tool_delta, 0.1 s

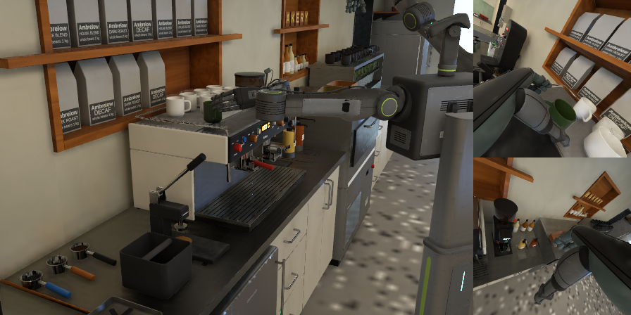R 583 9 2366, 0 100 0, -32 0 95, 114, tips 18 -13 147, 25 124 148, 5 125 149, -15 125 145, -33 123 122. L -47 377 1955, -72 37 58, 66 13 74, 114, tips 18 12 147, 25 -124 148, 4 -124 149, -15 -125 145, -33 -119 124. Camera 892, 0 31 95, 100 0 0

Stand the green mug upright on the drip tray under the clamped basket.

R500500500t500500500 L493498513498505506495t500495501i500506501m500505500r500505500l500500500
